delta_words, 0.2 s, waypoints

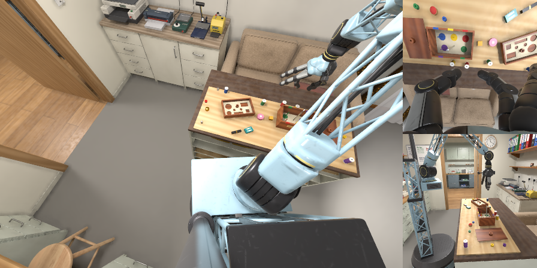R 565 637 594, 0 100 0, -96 0 27, 35, tips 0 -31 176, 30 125 156, 0 28 178, -30 125 156. Camera 952, 0 90 43, 100 0 0

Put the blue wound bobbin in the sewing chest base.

R right 21 down 42 near 41 ccw 3t500501500i500500500m500501500r500500500
